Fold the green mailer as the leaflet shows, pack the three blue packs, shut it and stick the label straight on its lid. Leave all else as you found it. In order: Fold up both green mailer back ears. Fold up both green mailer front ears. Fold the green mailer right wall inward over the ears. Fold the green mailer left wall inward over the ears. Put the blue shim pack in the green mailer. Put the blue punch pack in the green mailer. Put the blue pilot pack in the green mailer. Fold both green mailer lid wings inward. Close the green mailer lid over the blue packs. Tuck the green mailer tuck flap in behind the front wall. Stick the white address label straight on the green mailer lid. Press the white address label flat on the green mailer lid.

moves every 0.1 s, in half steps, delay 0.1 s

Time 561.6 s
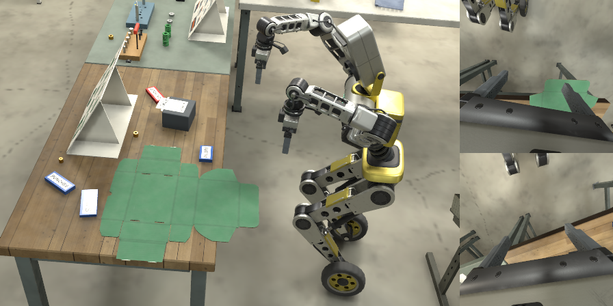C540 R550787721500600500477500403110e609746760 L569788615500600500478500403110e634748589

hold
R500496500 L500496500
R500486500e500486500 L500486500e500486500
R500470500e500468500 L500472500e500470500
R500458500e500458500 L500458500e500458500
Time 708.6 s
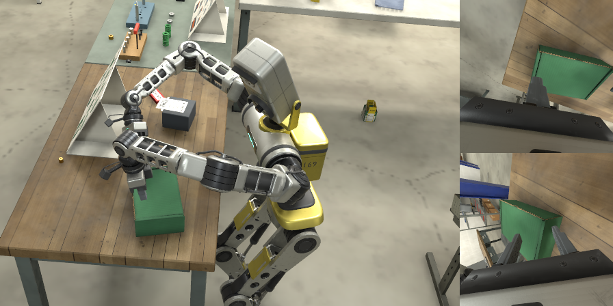C540 R440805599516569430452568556062e478750690 L453788540517598503481500598000e507727504

hold
hold
hold
R516486518500524471497 L516498491
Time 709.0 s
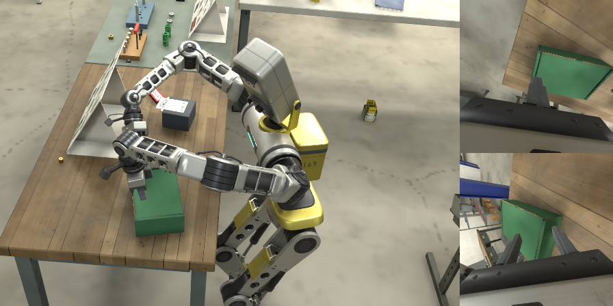C540 R440805599516569430452568556062e478750690 L453788540517598503481500598000e507727504

R532472539499548441494e535488538 L530498484
R539464546498558428500e547496552 L540496481
R537466545498558428497e553514558 L538496483
R536470546499558427500e557526558 L537496482
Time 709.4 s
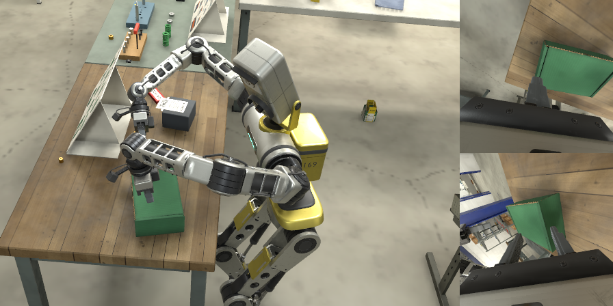C540 R448798609517559421520577561053e488750700 L461788536517598503481500598000e512725498

R534468545498556428497e564530558 L537498482
R534470545498556428500e568534553 L537498482
R533474547499558427497e574538551 L537496482
R535478548499556427500e577536543 L537496482
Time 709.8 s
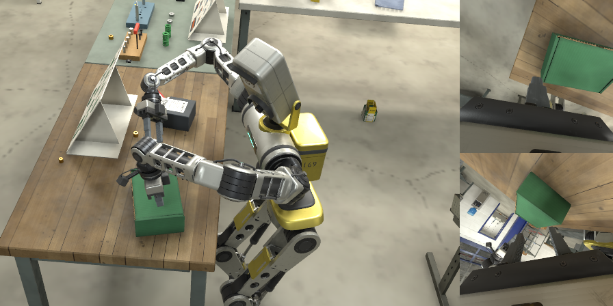C540 R456792619510549414577551538047e503758712 L469787532517598504481500598000e519724492

R535482548497554426497 L537498482
R536486546496552425500 L537498482
R535490548495550422497 L537498482
R535492548494548421500 L538496483
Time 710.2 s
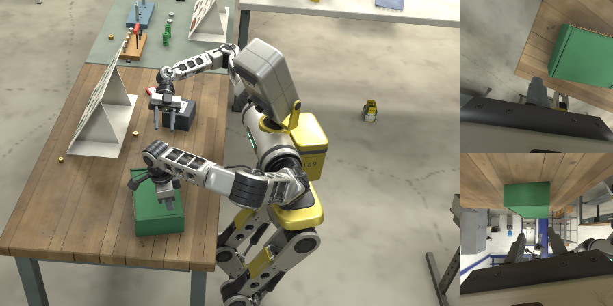C540 R462789628503543410600507507041e520768719 L476787528517598504481500598000e526724486

R535496548494548421500 L537496482e531516468
R534498550494548421500 L537496482e530520470
R534500550494548421495 L537498482
R536502551492548422500 L537498482
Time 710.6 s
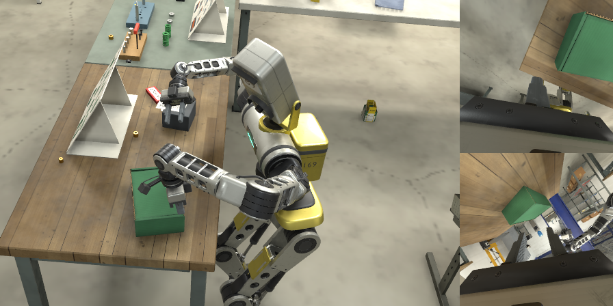C540 R470789639494539408583451473036e538778719 L484786524517598504481500598000e533727480

R532502549494544428500e581500495 L536498483
R520500531495528453500e547488495 L522498489
Re513488499
R500502500499500497500
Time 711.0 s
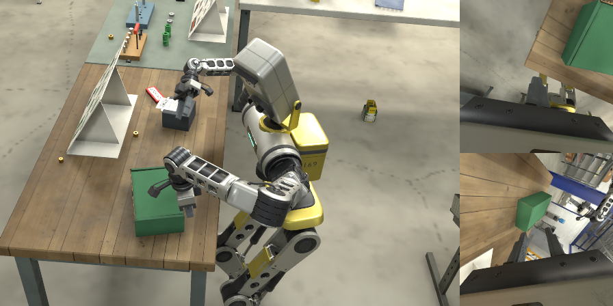C540 R475789645487539409554426460036e549777719 L489786522517598504481500598000e538728477

hold
R500500500
B500500504
B500500511
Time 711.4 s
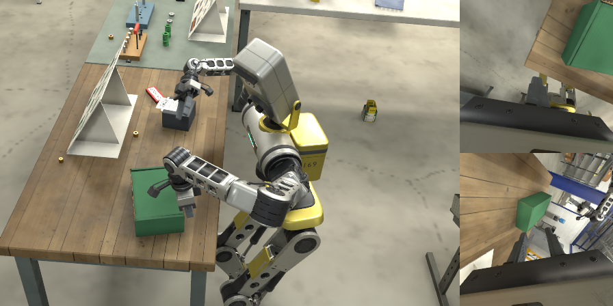C540 R474789645488539409554426461036e549777719 L489786522517598504481500598000e538728477

B500500519
B500500526
B500500533
R499500497 B500500540
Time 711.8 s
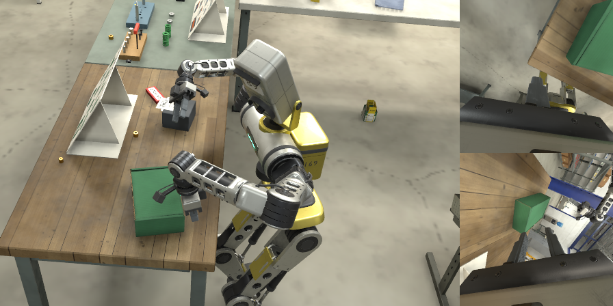C540 R470789637496539408558426466036e539777717 L496786516517598505472500596000e546728476

B500500547
L501500498 B500500554
B500500560
B500500565
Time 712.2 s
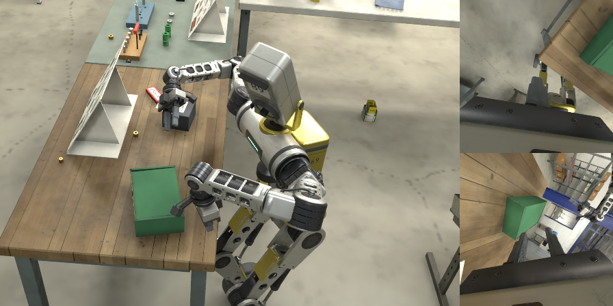C540 R465789624509539408562426474036e520777712 L508786507516598507459500591000e565728475

B500500569
B500500574
L502500501 B500500578
L502500501500498500500 B500500580
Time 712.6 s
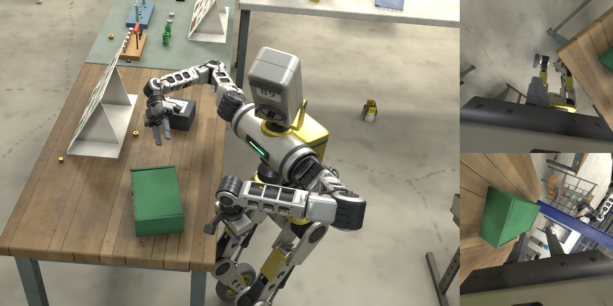C540 R461789602529539413566426489036e496777701 L528786498514598511440500580000e591728479

B500500582
B500500584
B500500585
B500500585
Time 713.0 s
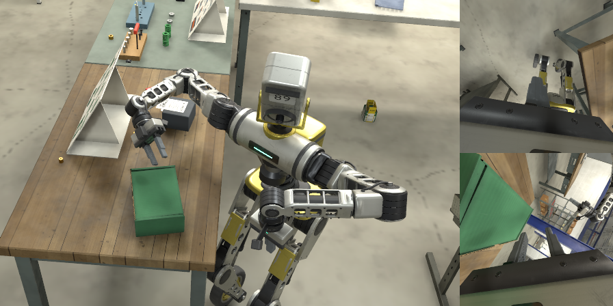C540 R462789577550539422567426505036e471777681 L553786493511598514422500562000e619728490

B500500585
B500500584
B500500581
B500500578
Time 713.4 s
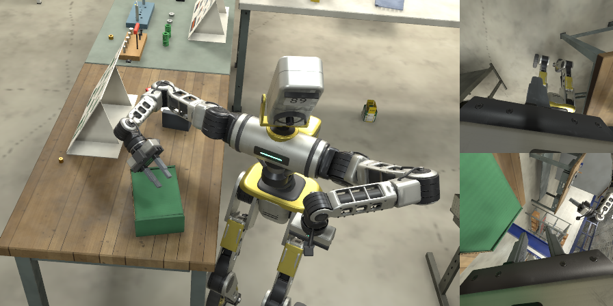C540 R469789553567539437563426522036e453777656 L578786494507598516409500541000e643728507

B500500575
B500500571
B500500567
B500500561
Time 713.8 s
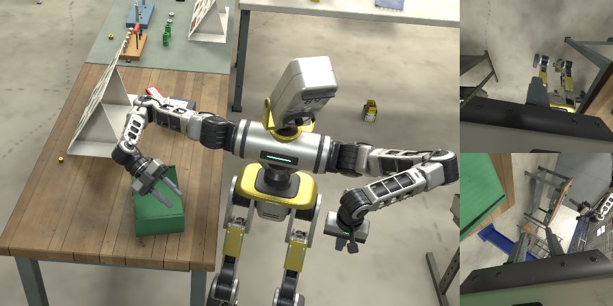C540 R480789534579539453557426535036e442777632 L599786500503598517402500520000e660728527

B500500556
B500500549
B500500543
L498500499 B500500536
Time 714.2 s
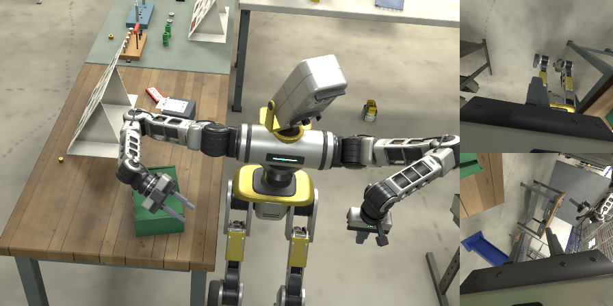C540 R490789523585539465552426543036e438777613 L613786507501598518400500505000e669728543

B500500529
L498500499500502500500 B500500521
R497500501 B500500513
B499500506
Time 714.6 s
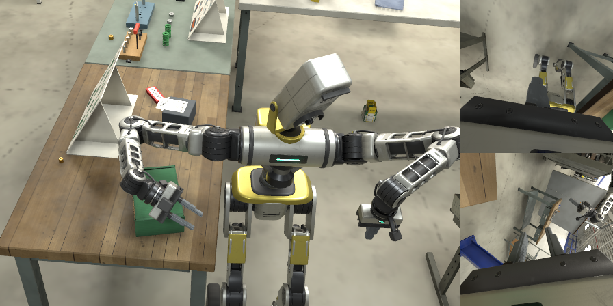C540 R495789518587539471549426546036e437777605 L619786510499598518400500499000e672728550

B494500501
B482500500
B467500500
B454500500
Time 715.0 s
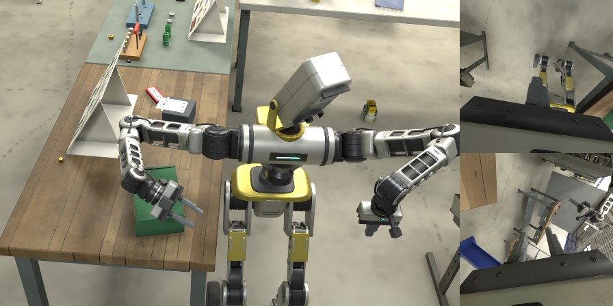C540 R495789525587539471548426546036e436777612 L619786517499598518400500499000e672728557

B445500499
B440500499
L500500500 B438500500
B439500500
